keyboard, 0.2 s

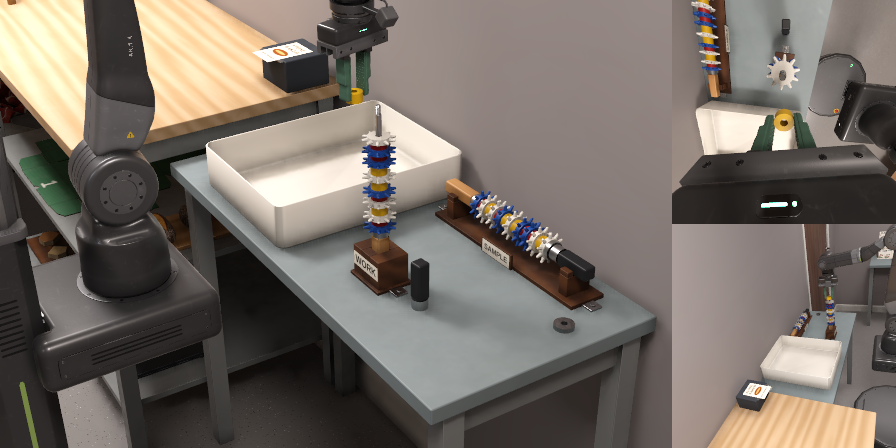R 6 649 1609, 0 100 1, -74 0 -67, 27. Base. Camera 979, -2 49 87, 100 4 0

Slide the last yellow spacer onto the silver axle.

> d21 r11 s28 x8
